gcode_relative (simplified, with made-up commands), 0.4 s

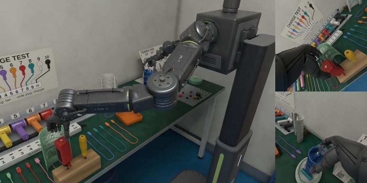R 551 -57 1011, -9 37 -93, 98 22 -1, 74, tips 13 -4 104, 20 83 105, 6 82 105, -8 34 55, -18 32 50. L 281 707 1052, -1 9 -100, -100 4 1, 61, tips 13 -3 104, 18 -76 105, 4 -76 106, -10 -76 102, -23 -75 92. Base. Camera -360 953 1582, 62 -62 -48, -70 -72 2

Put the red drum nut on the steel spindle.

T1 G91 G1 X6.1 Y-24.8 Z23.2 A0.0 B0.0 C0.0 S74.4
T2 G91 G1 X0.0 Y-0.3 Z0.2
